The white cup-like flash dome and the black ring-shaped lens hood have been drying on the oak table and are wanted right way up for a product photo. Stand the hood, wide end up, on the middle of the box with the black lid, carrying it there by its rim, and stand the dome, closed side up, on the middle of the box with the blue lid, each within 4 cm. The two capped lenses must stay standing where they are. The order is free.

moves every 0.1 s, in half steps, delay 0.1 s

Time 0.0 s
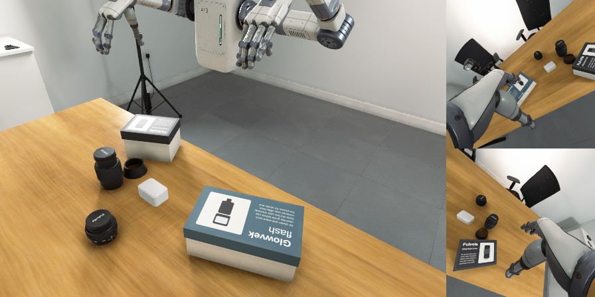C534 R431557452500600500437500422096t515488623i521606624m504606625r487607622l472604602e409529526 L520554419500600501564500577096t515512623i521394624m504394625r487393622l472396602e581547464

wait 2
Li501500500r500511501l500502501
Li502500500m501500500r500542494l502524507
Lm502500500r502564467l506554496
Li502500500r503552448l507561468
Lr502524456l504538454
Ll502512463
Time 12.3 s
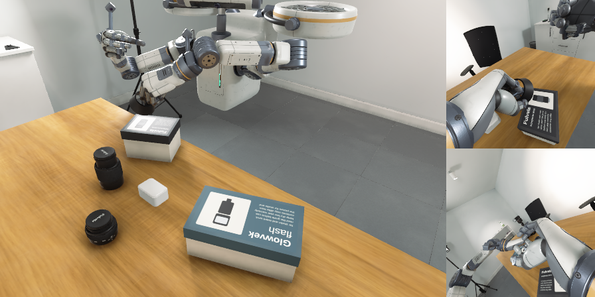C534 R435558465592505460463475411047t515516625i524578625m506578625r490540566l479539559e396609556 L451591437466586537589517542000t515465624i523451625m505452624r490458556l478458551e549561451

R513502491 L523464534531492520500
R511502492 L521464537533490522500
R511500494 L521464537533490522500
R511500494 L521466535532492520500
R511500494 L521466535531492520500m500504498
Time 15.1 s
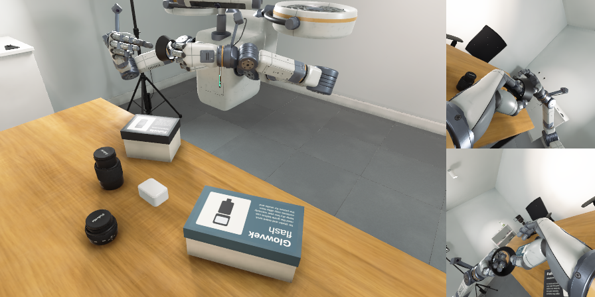C534 R442558460592505461463475410045t515517625i524577625m506577625r490540566l479539559e397607552 L464562464424510565565512575000t515465624i523451625m506451624r490458556l478458551e579584463

R534506485505496493500t500505500i500495500m500495500 Lt499488496i499507497m500505498
R535506483505496495500t500505500i500495500m500495500
R531504484504498497500t500505500i500495500m500495500 Lt500487496m499506498
R530500486t500505500i500495500m500495500
R524500489t500505500i500495500m500495500
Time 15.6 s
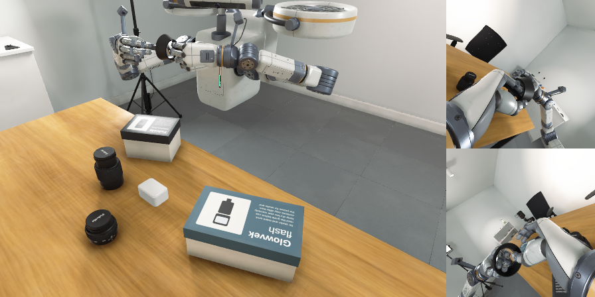C534 R450560456593502463465480409028t515526625i524568625m506568625r490540566l479539559e398606547 L464562464424510565565512575000t514466624i524452624m506451625r490458556l478458551e579584463

R519500492t500505500i500495500m500495500
R511500496t500505500i500495500m500495500
Rt500506500i500495500m500495500
R500502500t500506500i500495500m500495500
Rt500506500i500495500m500495500
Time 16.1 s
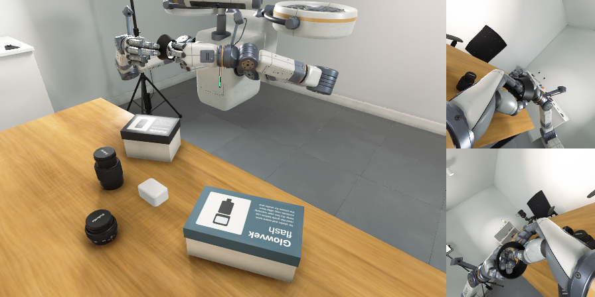C534 R454560454593502463465481409013t515533625i524561625m506560626r490540566l479539559e398606545 L464562464424510565565512575000t514466624i524452624m506452626r490458556l478458551e579584463

Rt500506500i500495500m500494500
R500500500t500506500i500495500m500494500 Lt501486495i498505498m500506496
Ri500494500m500495500
Rt500504498i500499499m500499499
Rt500508497i499497498m500498498r500501498l500500499
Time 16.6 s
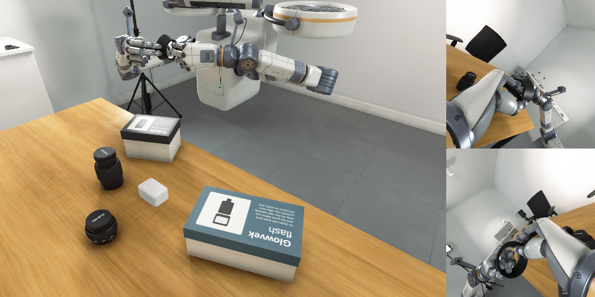C534 R454560454593502463465481409000t515540625i524554626m506553626r490540566l479539559e398606545 L465562464424510565565512575000t514466624i523452624m506452625r490458556l478458551e579584463

Rt501513495i498496497m500496497r500500497l500500497
Rt501513495i498495498r500500497l501500497
Ri499494498r500500497
Rm500495498r500500497l501501498
Rm499495497l500500498 Lt501490497i499504498m499505497
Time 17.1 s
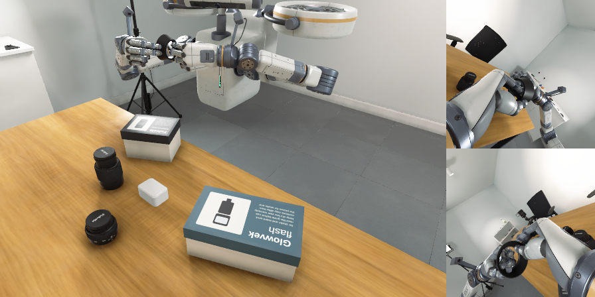C534 R454560455593502463465481409000t515543624i523554625m506552625r490540562l479539556e398606545 L464562464424510565565512575000t514465624i523452625m507452625r490458556l478458551e579584463

Rt501513495r500500497l500500498 L502500500t500497499i500501499m500502499
Rl500500498 Lt500501500i500499500m500499500
Rr500501497l500501498 L502498498t500503500i500497500m500497500
Ri498494497l500501498 L504498497t500505500i500495500m500495500
Ri498493497 L507500496t500514500i502481500m500480499r500501502l501502502
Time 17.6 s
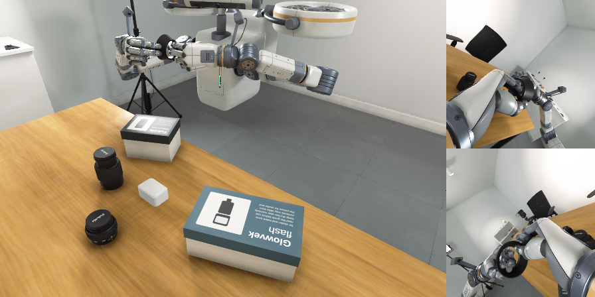C534 R454560455593502463465481409000t515542624i524554625m505552624r490540559l479540553e398606545 L465562464424510565565512575002t514467624i524450625m507450625r490458556l478458551e579584463

Rr500501499l500501499 L511500494t500510501i500483501m500483500r500502506l500501503
L522500486t501503500r500500505l501502506
R500502498500500502500 L530502478500500498500r500501503
R497510494506500509500i499494498r499501499l500501499 L530510466497500494500r500500502l500500503
R495518493509498517500 L520522455492498489500r500500502l500500502
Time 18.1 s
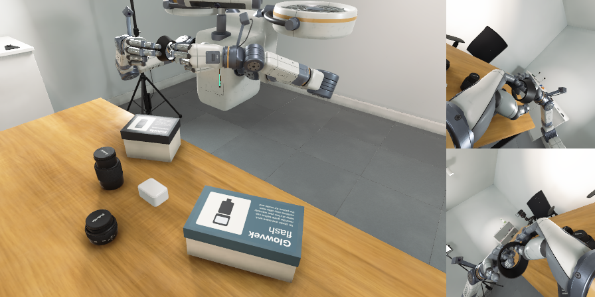C534 R454560454593503463465480409000t515543624i524553625m505552625r490541557l478541551e398606545 L469562461424510564565512575029t515476624i524432625m507432625r490459562l479461557e581588464

R492524489513496526500 L503538444484496483500r500500502l500500502
R491530485516496531500 L489550435479494478500r500500502
R491532483517498533500 L482558430479494474500r500500502
R491534485517498533500 L480560431476494472500r500500502
R491534485517496535500 L478562429476492470500
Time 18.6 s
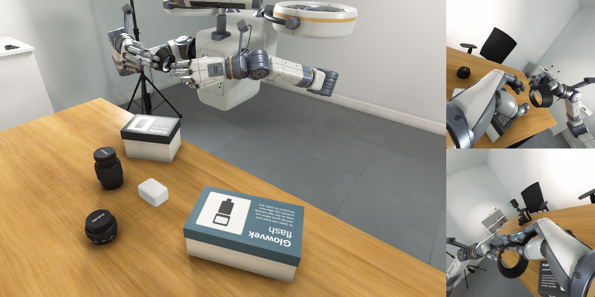C534 R452568451590529468471485406000t515543624i524553625m505552625r490542556l478542551e398599542 L470573445426532559565512575028t515475624i524432625m507431625r490459565l478461559e579584462

R491536483517496535500 L477562427476492470500r500501501e462460475
R491534483517496535500 L477562427476492472500e460468475
R493534483519498535500 L476562429476492472500
R493534483519498535500 L476562429476492472500
R493534483517496533500 L478562429476492472500
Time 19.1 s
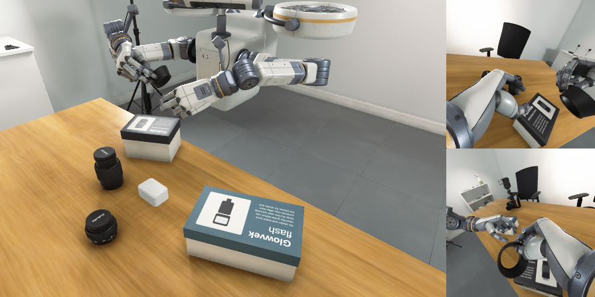C534 R449579447576561478478492403000t515543624i524553625m505552625r490542556l478542551e400590536 L464592425435562544563511577028t515475624i524432625m507431625r490460566l478461559e569574456

R493536485517496533500 L478562429474492472500
R493536483517498535500 L476562429474492472500
R495536483517498535500 L474562430474492472500
R495536483517496535500 L476562431476492472500
R495536483517496535500 L477560433477492474500
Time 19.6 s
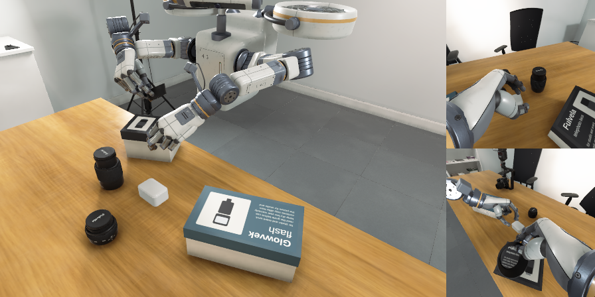C534 R446590443552585492482502402000t515543624i524553625m505552625r490542556l478542551e406581528 L458610405453585524562512578028t515475624i524432625m507431625r490460566l478461559e552567450

R495538483517496535500 L478554439479492478500
R495538483517498533500 L483540454484494483500
R495538483517498533500 L490526467487496488500
R495536485517496533500 L497512484
R497534484516496531500 L499504496
